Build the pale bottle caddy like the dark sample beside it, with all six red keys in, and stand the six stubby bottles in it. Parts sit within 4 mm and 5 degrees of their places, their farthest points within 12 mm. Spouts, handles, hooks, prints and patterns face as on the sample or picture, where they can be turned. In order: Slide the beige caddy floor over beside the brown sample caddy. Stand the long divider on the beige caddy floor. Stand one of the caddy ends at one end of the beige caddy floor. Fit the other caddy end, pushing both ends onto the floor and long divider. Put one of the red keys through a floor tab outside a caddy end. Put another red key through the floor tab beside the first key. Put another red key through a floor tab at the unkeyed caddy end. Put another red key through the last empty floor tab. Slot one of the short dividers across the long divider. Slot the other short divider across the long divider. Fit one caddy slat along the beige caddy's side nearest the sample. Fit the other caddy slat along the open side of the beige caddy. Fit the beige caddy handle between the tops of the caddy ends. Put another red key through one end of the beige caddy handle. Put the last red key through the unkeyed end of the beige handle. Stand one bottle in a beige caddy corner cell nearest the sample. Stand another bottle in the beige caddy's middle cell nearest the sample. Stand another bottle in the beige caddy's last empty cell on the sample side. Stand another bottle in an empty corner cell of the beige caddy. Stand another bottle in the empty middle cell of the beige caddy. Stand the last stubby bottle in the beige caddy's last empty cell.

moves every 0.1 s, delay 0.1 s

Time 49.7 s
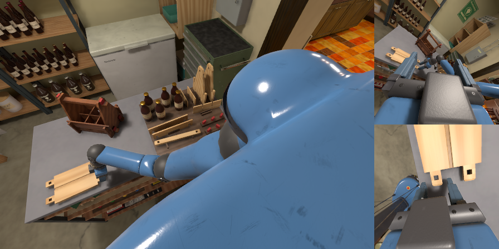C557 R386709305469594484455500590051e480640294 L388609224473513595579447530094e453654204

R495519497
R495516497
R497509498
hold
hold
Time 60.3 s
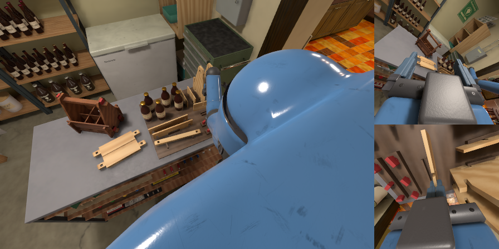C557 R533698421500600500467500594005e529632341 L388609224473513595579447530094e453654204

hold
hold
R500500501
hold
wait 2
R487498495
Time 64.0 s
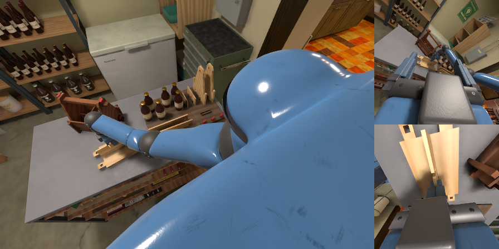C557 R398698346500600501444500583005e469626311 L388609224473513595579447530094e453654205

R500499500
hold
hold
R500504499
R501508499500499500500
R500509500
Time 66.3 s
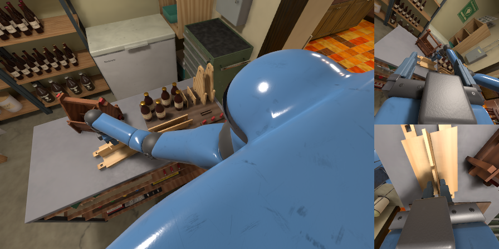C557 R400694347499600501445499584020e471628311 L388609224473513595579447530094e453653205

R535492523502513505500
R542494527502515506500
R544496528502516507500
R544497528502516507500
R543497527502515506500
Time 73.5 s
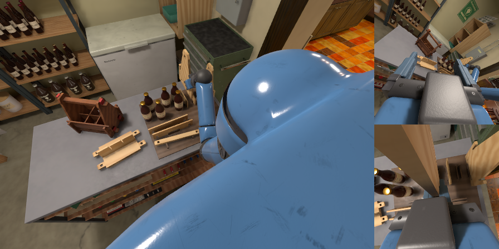C557 R499660421474576559591499542016e524648314 L388609224473513595579447530094e453653204

R459485467500498501500
R457490467
R457493467499498500500
R458495466
R458496466500498501500
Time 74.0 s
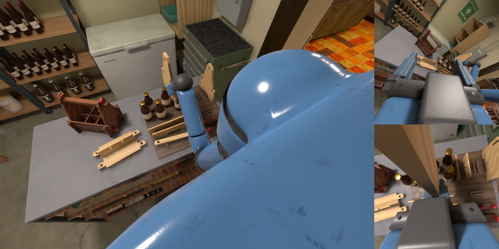C557 R476654402472577558590499544016e518650306 L388609224473513595579447530094e453654204

R458499466500498501500
R458501466499498500500
R458502466499498500500
R459504466499498500500
R459506466499497501500
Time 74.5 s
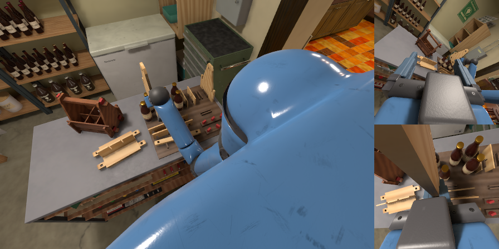C557 R453654383471578556588499547016e514651299 L388609224473513595579447530094e453654204

R459507466
R459507466499498500500
R459507466499498500500
R459507466499498501500
R459508466499498501500
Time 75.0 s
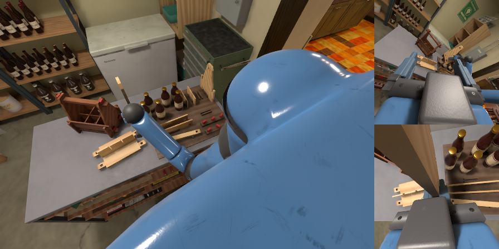C557 R430659364469579553587500550016e508651295 L388609224473513595579447530094e453654204

R459509467500498500500
R459509467500498500500
R459509466499498501500
R459509467
R459510467500498501500
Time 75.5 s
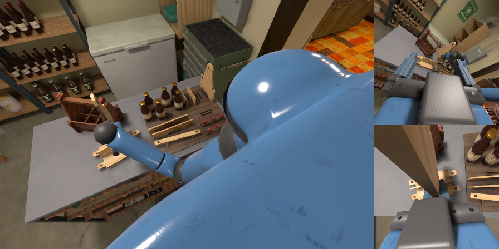C557 R407664346467579551585501552016e498648293 L388609224473513595579447530094e453654204

R459511467500498501500
R460514467500498501500
R462517468
R464522470500498501500
R467528471
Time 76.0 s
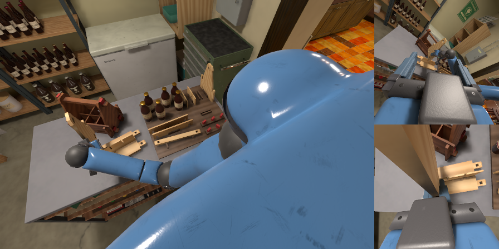C557 R385673328465579551584502555016e484643289 L388609224473513595579447530094e453654204

R472535474500499500500
R477540478500499499500
R484542484500499499500
R491540489
R497532493
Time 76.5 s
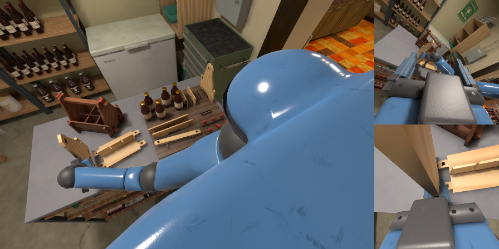C557 R372692316466580550583501556016e472635284 L388609224473513595579447530094e453654205

R500523497500500499500
R501512499
R501504500
hold
hold
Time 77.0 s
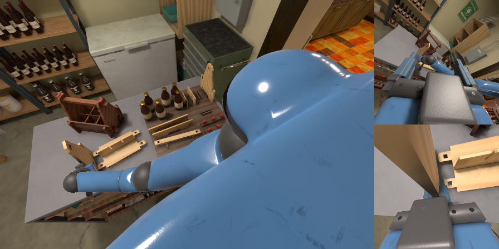C557 R371703314467580550583500556016e467631283 L388609224473513595579447530094e453654204

R500499500
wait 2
R503501501
R505502503
R506502504501500501500
R506500504
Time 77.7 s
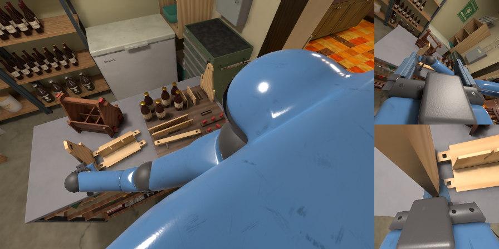C557 R372704315467580550583500556016e468632284 L388609224473513595579447530094e453654204

R506500503
R505499503
hold
R502499501501500500500
hold
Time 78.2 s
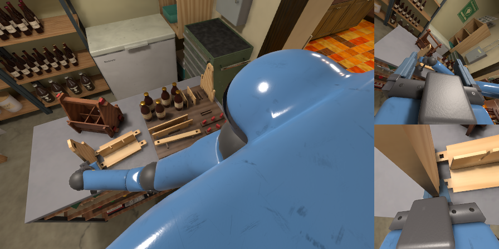C557 R375704316466580550583500556016e471634284 L388609224473513595579447530094e453654204

hold
hold
hold
R500499500500500500510
hold
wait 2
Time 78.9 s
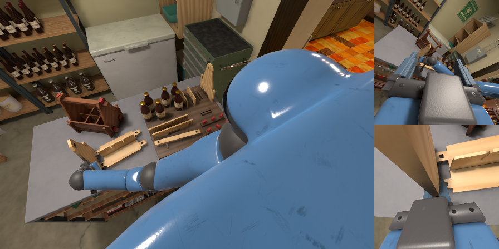C557 R375704317466580550583500556022e471634285 L388609224473513595579447530094e453653204

R502498498
R505489493
R509478486
R514469481
R516465479
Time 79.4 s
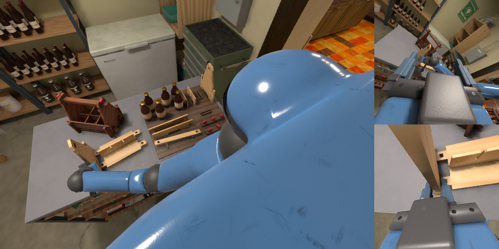C557 R377699313466580550583500557026e476637283 L388609224473513595579447530094e453654204

R517470484
R518478494500501500508
R523487510
R529495523
R535500533500501500500
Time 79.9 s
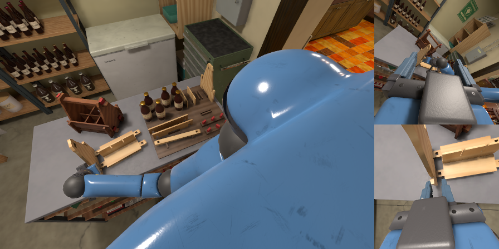C557 R387685309466580550583500556030e487644282 L388609225473513595579447530094e453654205

R538502538500502500500
R540502538
R540501537501502500500
R541500536
R541499535
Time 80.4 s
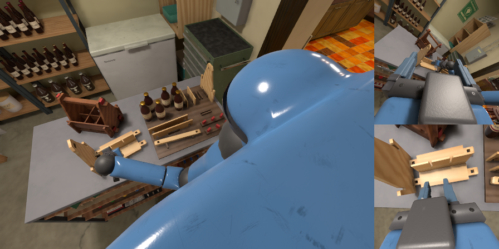C557 R408686328467580551584500554034e505651286 L388609224473513595579447530094e452654204

R542498535500502500500
R542498535
R542498535501502500500
R543498535
R543498534500502499500
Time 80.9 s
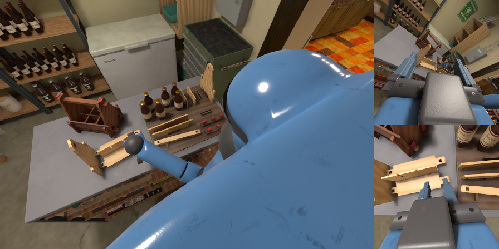C557 R431685348468580551585501552034e521653285 L388609224473513595579447530094e453654204

R542498534
R542498534
R543498534501502500500
R543499533
R543498533500502500500
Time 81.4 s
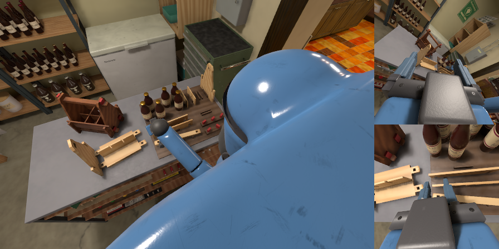C557 R455684367470580552587500550034e528653281 L388609224473513595579447530094e453654204

R543498534
R543498534
R543499534501502499500
R543499534
R543499533500502500500
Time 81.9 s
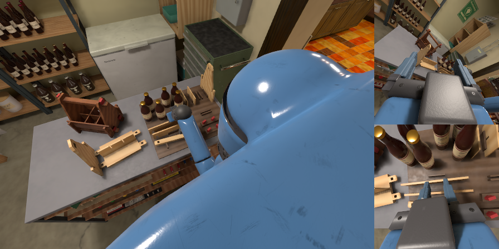C557 R479683386471580553588500548034e527654283 L388609224473513595579447530094e453654205

R544499533500502500500
R544500533
R543499533500502500500
R543499533
R543500533500502499500
